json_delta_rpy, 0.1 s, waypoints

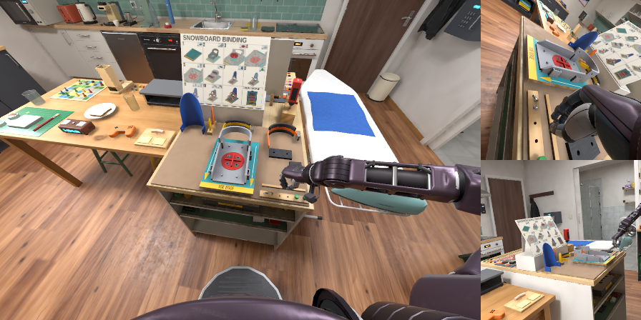R 418 -164 77, 1 1 -100, 76 65 1, 4, tips 13 30 104, 21 46 105, 5 47 105, -8 34 52, -18 34 47. Base. Head 0 50. Camera 127 -3 571, 64 0 -77, 0 -100 0

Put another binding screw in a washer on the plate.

{"arm": {"position": {"x": 22.7, "y": 22.2, "z": 13.7}, "rotation": {"roll": -0.5, "pitch": 0.2, "yaw": -1.5}, "grip": 0.00, "thumb": {"thumb_x": 0.1, "thumb_y": 3.6, "thumb_z": -1.4}, "index": {"index_x": -0.9, "index_y": -1.3, "index_z": -0.3}, "middle": {"middle_x": 0.0, "middle_y": -1.8, "middle_z": -0.8}, "ring": {"ring_x": 0.0, "ring_y": 0.0, "ring_z": -0.1}, "little": {"little_x": 0.1, "little_y": 0.0, "little_z": -0.1}}, "base": {"forward": -0.1, "left": 0.3, "turn_left": -0.1}, "head": {"pan": -0.7, "tilt": 0.0}}
